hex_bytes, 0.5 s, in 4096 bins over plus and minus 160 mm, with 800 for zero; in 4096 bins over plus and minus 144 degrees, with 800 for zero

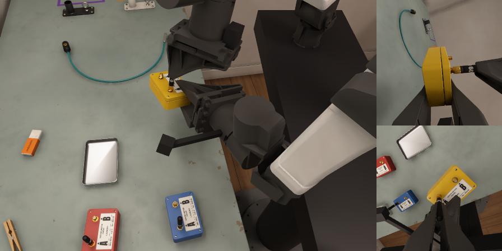R -21 364 356, -15 97 -20, 44 24 87, 7. L -11 426 367, -45 12 89, 13 -97 20, 27. Camera 559, 1 83 56, 100 -1 0

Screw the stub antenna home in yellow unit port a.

80A7E68047F77F3AE5FFF8117FE7FB801806800C47
